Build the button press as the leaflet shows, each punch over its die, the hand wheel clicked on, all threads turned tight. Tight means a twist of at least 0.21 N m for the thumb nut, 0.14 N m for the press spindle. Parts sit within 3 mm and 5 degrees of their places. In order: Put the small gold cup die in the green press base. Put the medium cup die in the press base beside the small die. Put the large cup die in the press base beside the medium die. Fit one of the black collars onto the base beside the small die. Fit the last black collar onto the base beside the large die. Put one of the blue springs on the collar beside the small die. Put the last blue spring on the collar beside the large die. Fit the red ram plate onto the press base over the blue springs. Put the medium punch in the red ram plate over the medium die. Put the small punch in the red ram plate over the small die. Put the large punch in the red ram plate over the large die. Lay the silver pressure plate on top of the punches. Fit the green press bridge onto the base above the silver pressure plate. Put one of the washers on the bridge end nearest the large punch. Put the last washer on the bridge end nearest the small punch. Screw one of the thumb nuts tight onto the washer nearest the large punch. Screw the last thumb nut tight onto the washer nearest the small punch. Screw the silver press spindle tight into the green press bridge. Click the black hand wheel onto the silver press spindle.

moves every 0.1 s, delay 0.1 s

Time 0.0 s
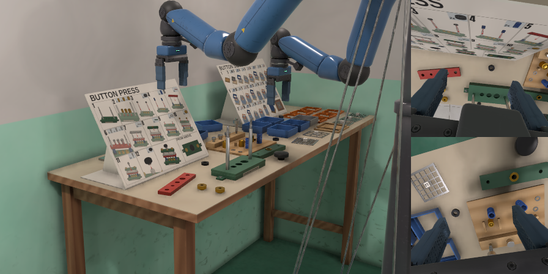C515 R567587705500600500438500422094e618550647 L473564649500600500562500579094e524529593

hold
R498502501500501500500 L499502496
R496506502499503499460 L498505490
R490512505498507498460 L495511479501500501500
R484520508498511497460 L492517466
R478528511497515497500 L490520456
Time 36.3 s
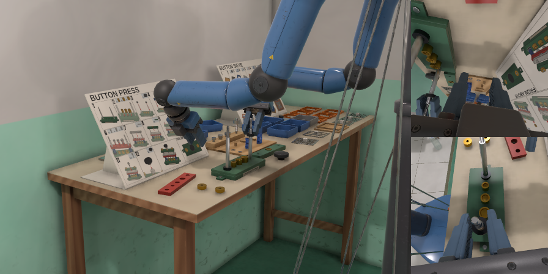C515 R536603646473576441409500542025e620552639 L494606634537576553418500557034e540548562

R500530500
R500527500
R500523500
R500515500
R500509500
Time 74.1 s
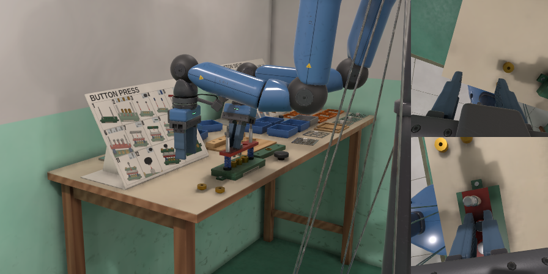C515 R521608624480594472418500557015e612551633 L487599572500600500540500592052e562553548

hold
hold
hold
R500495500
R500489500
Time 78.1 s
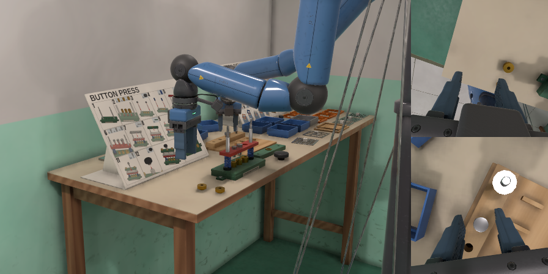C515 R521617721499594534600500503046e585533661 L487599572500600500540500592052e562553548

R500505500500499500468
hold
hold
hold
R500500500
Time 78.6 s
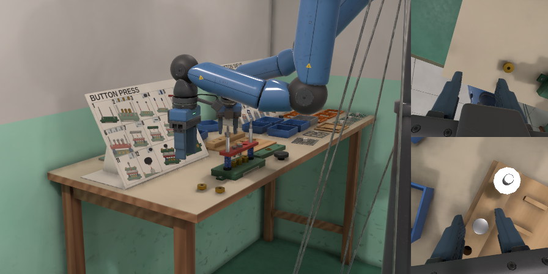C515 R521619721499594534600500503041e584532662 L487599572500600500540500592052e562553548

hold
hold
hold
R500499500
R500494500
R500488500
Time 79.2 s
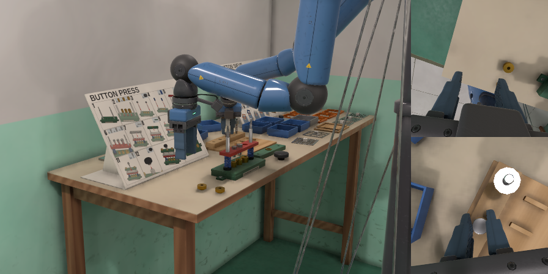C515 R521619721499594534600500503023e584532662 L487599572500600500540500592052e562553548

R501483499500501500500
R501480495
R501478482500503500500
R502478467500506500500
R502482454500508500500
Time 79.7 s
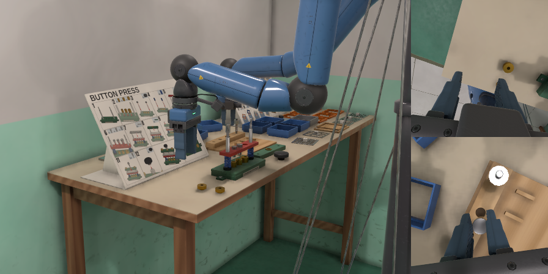C515 R521608716500594534600500500023e588537658 L487599573500600500540500592052e562553548

R503486445500509500500
R503490441500509499500
R503493441500509499500
R502494441499510500500
R502495441499510500500
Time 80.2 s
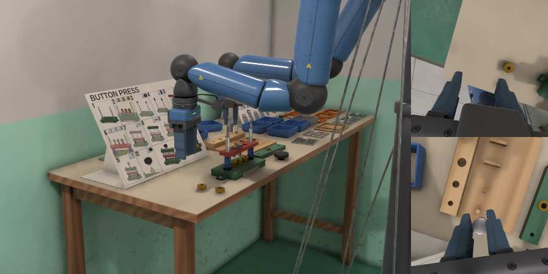C515 R523602685506594534599500483023e596544644 L487599572500600500540500592052e562553548

R502495441500509499500
R503495441500509499500
R505495442499510500500
R508496446499509500500
R514498458500507500500
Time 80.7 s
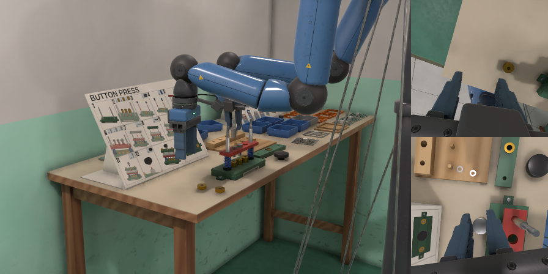C515 R525599653511594532594500466023e598546633 L487599572500600500540500592052e562553548

R519501471500506500500
R518502484499505500500
R513501493
R506500498
hold
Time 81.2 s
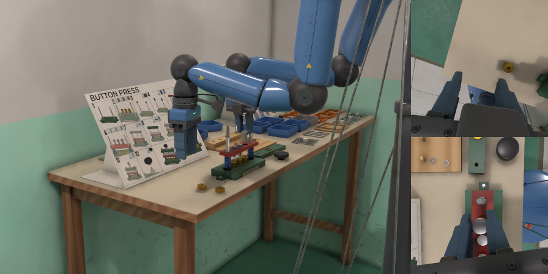C515 R533599642514594531591500458023e604548629 L487599572500600500540500592052e562553548

hold
R500500499
R500502500
R501505500
R501505500
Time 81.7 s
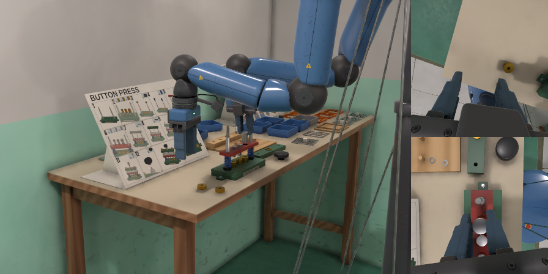C515 R533600642514594531591500458023e604549629 L487599572500600500540500592052e562553548

R500505500
R500505500
R500505500
R500505500
R500505500
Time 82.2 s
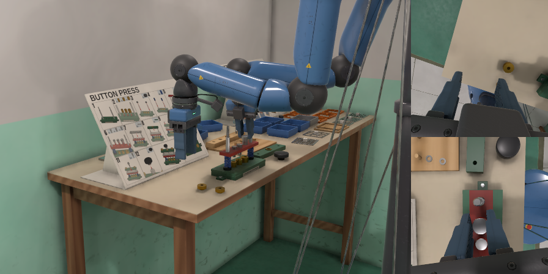C515 R533603642514594531591500458023e604549629 L487599572500600500540500592052e562553548

R500505500
R500505500
R500505500
R500505499
R500505499
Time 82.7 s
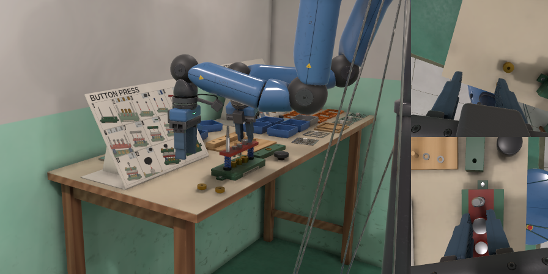C515 R533606642514594531591500458023e604549629 L487599572500600500540500592052e562553548

R500504500
hold
R500500500
hold
hold
R501500500500500500510
R501500500500500500509
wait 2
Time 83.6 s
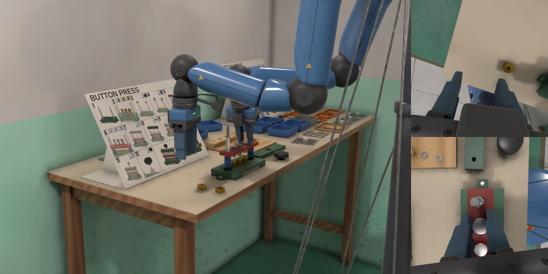C515 R533608642514594531591500458023e604549629 L487599572500600500540500592052e562553548

R500500500
hold
R500498500 L502500500
R500493500 L507502499
R502488502500501500500 L516504499500502500510
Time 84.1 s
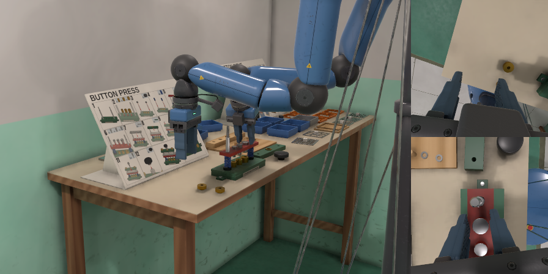C515 R533607642514594531591500458032e604549629 L488599572500600500540500592052e562553548

R507486508498502501500 L528506498500504500500
R514488515496503502530 L539508497500505500500
R522493521494504503500 L548511497499506499500
R530497523493505503500 L553512497499507499500
R540500522493505503500 L554512496500507500500
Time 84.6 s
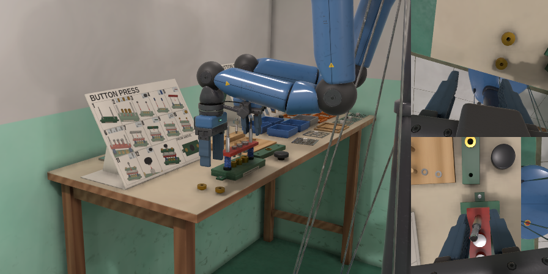C515 R540602650512597523588500453032e611551632 L508604571501600499548500588062e578552542

R550503520494505503500 L552513494501507500500
R554505513494504504500 L550512493501507500500
R555506508494503504500 L546511493501507500500
R554507505494502504500 L537509494501505501500
R553508504495502503500 L527507496500504501500
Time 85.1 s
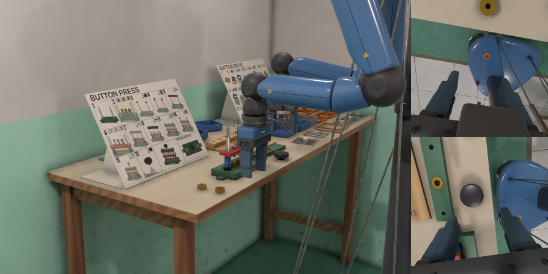C515 R568604658506599509585500447062e638553630 L535611568500600500559500581062e599544525

R551508503496502503500 L517505497500503500500
R547508501496501502500 L509503498
R539507500497500501500 L504501499
R530506500498500501500
R520504499499500501500
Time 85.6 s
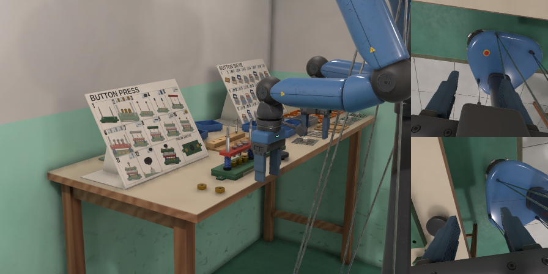C515 R594608658501600501584500445062e659548615 L542613567500600500562500579062e602540516

R512502499
R504501500500500500500
hold
R500500500
hold
R500499500 L500499500
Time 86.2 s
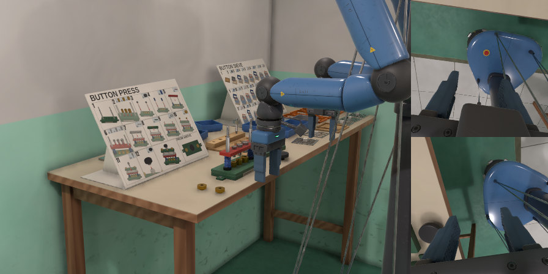C515 R598609658500600500584500445062e661546609 L542613567500600500562500579062e602540516

R500493500e499494500 L500494500e500494500
R500487500e499487500 L500487500e500487500
R500485500e499484500 L500485500e500484500
R500489500e499488500 L500489500e500488500
L500495500
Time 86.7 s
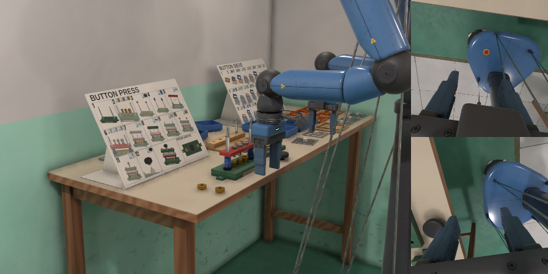C515 R598604658500600500584500445062e661541609 L542607567500600500562500579062e602535516

R500499500
hold
hold
hold
B500502500
B500508500
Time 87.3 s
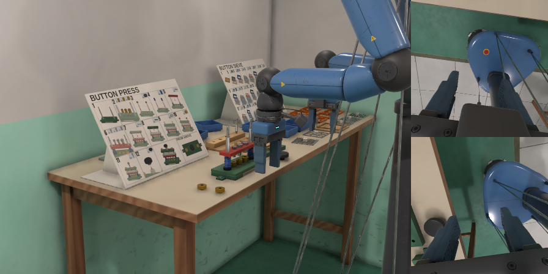C515 R598603658500600500584500445062e661540609 L542607567500600500562500579062e602534516

B501516500
B501523499
B501530499
B501536499
B502541499
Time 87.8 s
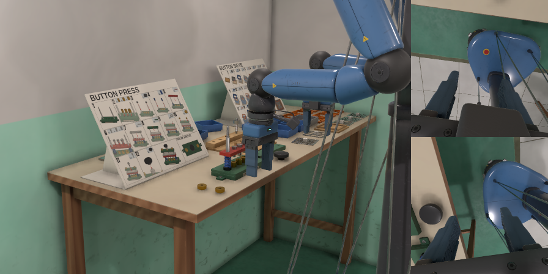C515 R591603649500600500583500445062e655540601 L534607558500600500562501579062e596534509

B502545499
B502548498
B502552498
B502554499
B501554499
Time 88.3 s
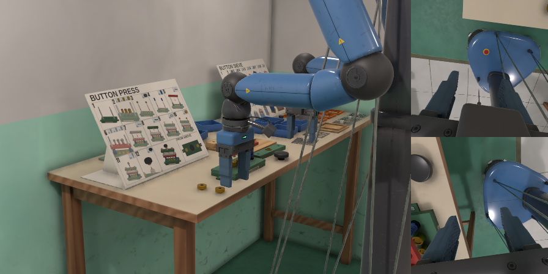C515 R574603629500600500583500444062e638540582 L517607538500600500562500578062e578534489

B502554498
B502553498
B502550499
B501547499
B502543499
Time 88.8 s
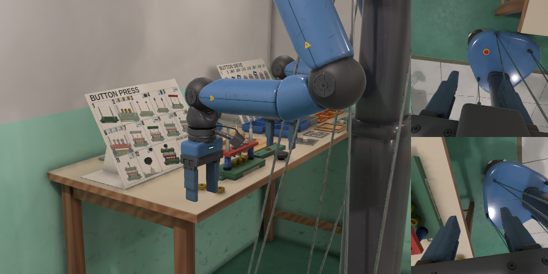C515 R555603606500600501583500444062e619540559 L497607516500600500563500578062e559534467

B501538499
B501532499
B501526499
B501519499
B500511500
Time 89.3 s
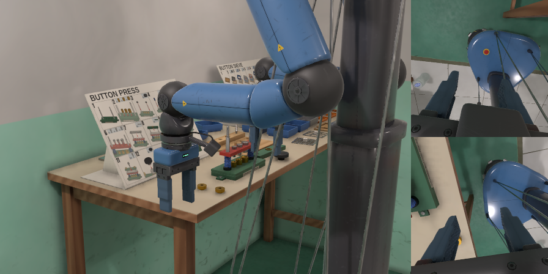C515 R543603592500600501583500444062e606540544 L485607502500600500563500578062e545534452

B500504500
L502499502 B500503496
B500506490
B500511483
B501515476
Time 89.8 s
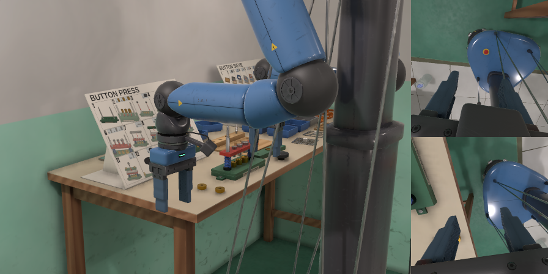C515 R543603591500600500581500442062e604540540 L483607502500600500565501576062e542534449

B501519469
B501523462
B501527455
B502531449
B502534444
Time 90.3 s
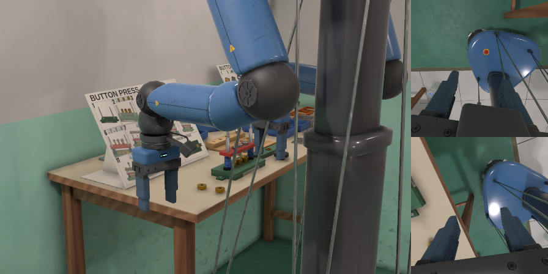C515 R546603582500600500572500431062e600540525 L474607503500600500575500566062e526534443

B502536440
B503539435
B503542430
B503544426
B503546424
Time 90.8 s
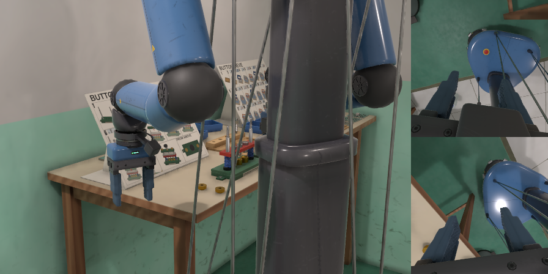C515 R548603570500600500555500416062e587540500 L460607508500600500588500548062e495534438

B504547422
B504548420
B504549419
B504550419
B504549418
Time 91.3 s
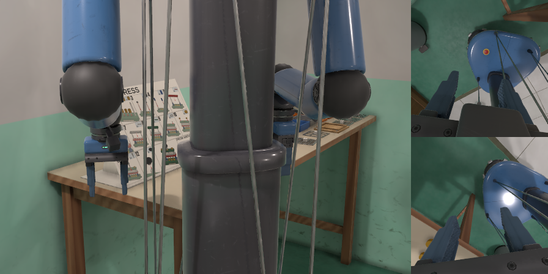C515 R546603550500600500524500403062e563540474 L443607521500600500599500516062e457534442

B504548419
B504548421
B504547423
B503545426
B503542429
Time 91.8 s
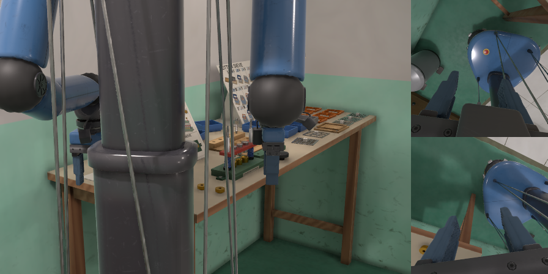C515 R539603534500600500493500400062e531540456 L432607538500600500599500485062e420534459

B503540433
B503537438
B502535442
B501532448
B501528454
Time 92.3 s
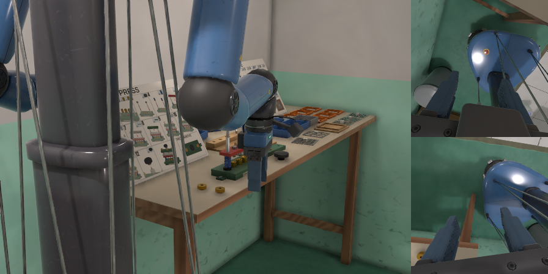C515 R530603523500600500469500405062e502540449 L427607553500600500592500461062e396534480

B501524459
B501520466
B501516473
B500512480
B500508487
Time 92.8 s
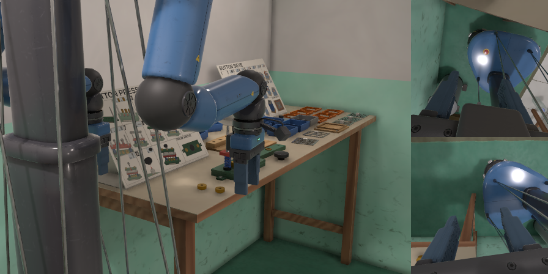C515 R524603518501600500457500410062e485540449 L426607562500600500586500449062e385534495

B500504494
B500505499
B501512500
B502522500
B502532500
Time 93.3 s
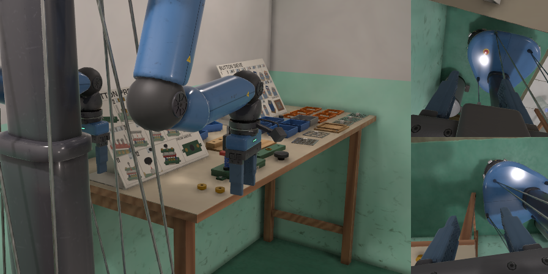C515 R521603519500600500455500411062e480540450 L424607564499600501585501448062e381534499

B503540500
B503546500
B503550499
B504551499
B504550499
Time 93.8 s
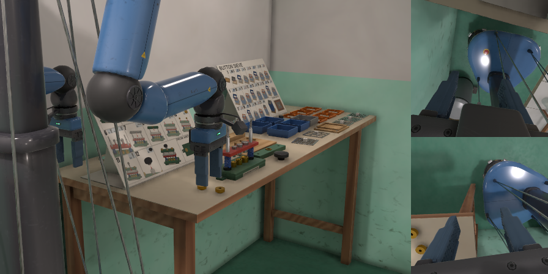C515 R500603534501600500455500411062e462540463 L403607579500600500585500447062e362534512

B503547500
B503543500
B503536499
B502528499
B501519500
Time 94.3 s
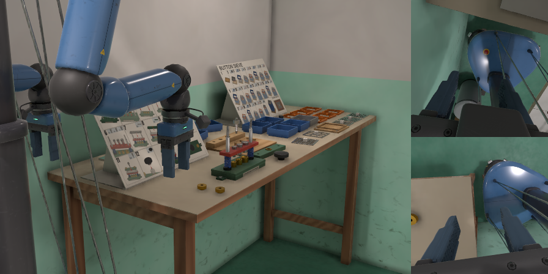C515 R481603548501600500455500411062e441540478 L384607594500600500585500447062e342534527

hold
hold
hold
hold
hold
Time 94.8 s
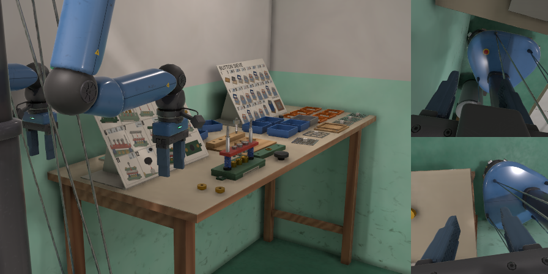C515 R479603549500600500455500411062e437540481 L382607595500600500585500447062e338534530

hold
hold
hold
hold
hold
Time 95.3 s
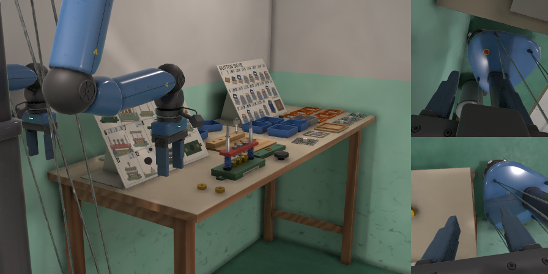C515 R479603549501600500455500411062e437540481 L382607595500600500585500447062e338534530

L504500506
L508501515
L514502528
L521502540
L526502547500501500500
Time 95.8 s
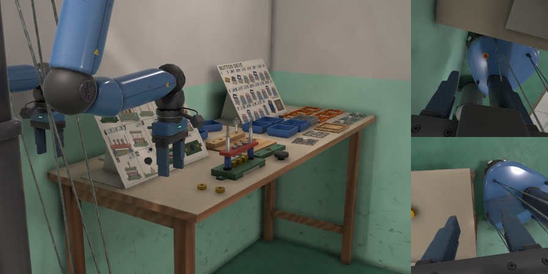C515 R479603549501600500455500411062e437540481 L387608604500600500585500447062e343538535

L528503551
L529503552
L529502552
L528502552
L527503552500501500500
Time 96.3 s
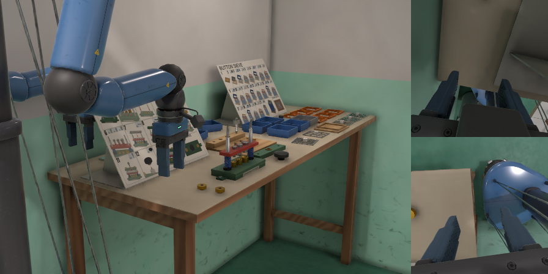C515 R479603549500600500455500411062e437540481 L403609633500600500585500447062e360547561

L527503552
L527505552
L525511550
L522518546
L516521537
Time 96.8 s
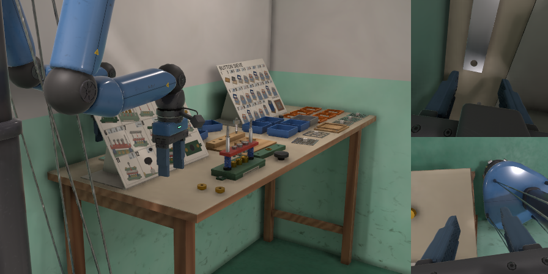C515 R479603549500600500455500411062e437540481 L417614662499600499584500446062e377544590

L510521527
L506517516501501499500
L503510509
L501504503501500500500
L500501500
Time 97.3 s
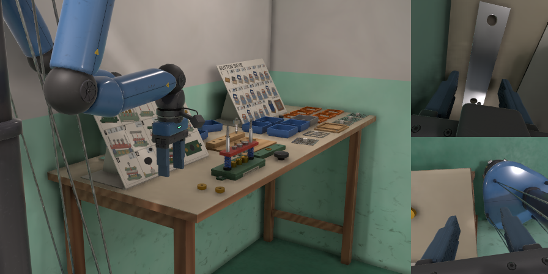C515 R479603549500600500455500411062e437540481 L421623673500600500584500445062e385536607

hold
L500500500
hold
L500504501
L500508501500501500500
L501510501
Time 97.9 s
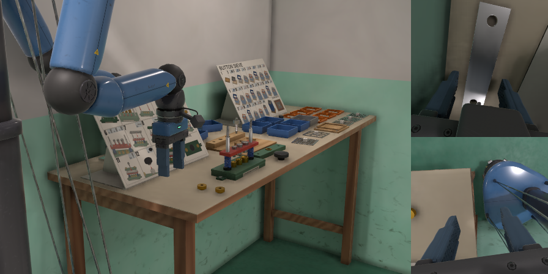C515 R479603549500600500455500411062e437540481 L421624673500600500584500445062e386536608

L500511500
L500508500
L500505500500500500467
hold
hold
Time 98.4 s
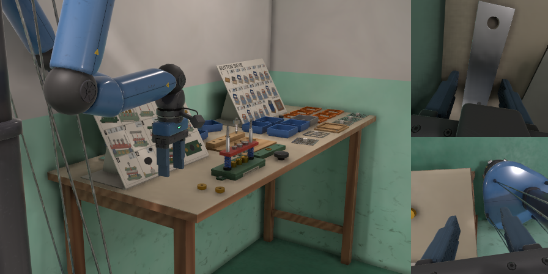C515 R479603549500600500455500411062e437540481 L422629673500600500583500445062e388534611

hold
hold
hold
L500499499
L499493498
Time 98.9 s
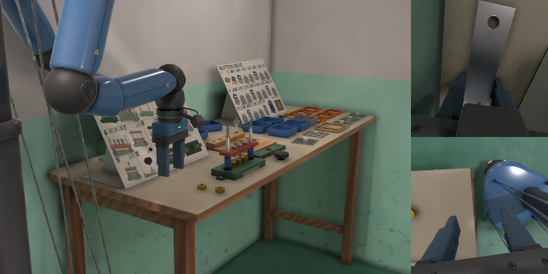C515 R479603549500600500455500411062e437540481 L422629673500600500583500445040e388534611

L499485496500501500500
L496475487500503499500
L491468474500504500500
L485469463500505500500
L480473455500507500500
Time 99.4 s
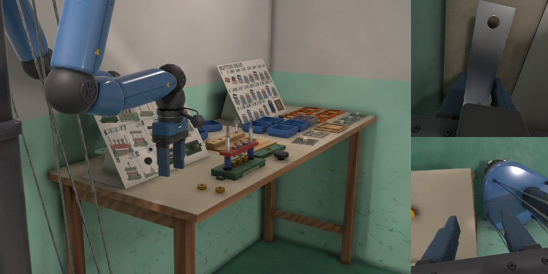C515 R479603550500600500455500411062e437540481 L419619667500600500581500442040e382540599

L475481450500508500500
L472487449500509500500
L470492449500509500500
L470495448499508500500
L471496448499509500500
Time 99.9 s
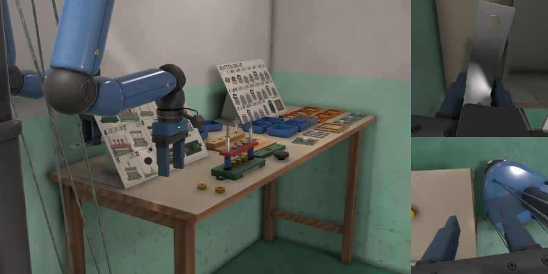C515 R479603549500600500455500411062e437540481 L405610640500600501571500430040e366547571

L472496447500510500500
L474496446500510500500
L475496446500511500500
L478497447500511500500
L480497449500511500500
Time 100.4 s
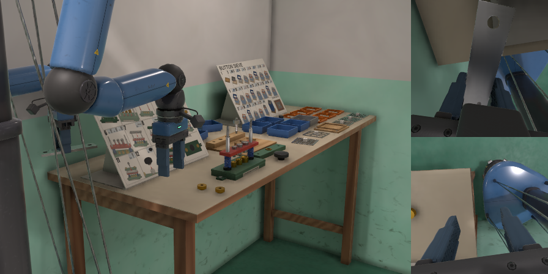C515 R479603549500600500455500411062e437540481 L390608610500600500556500417040e348542543

L484497456500510500500
L488497464499509500500
L492498476499506500500
L495499485500504500500
L498498493
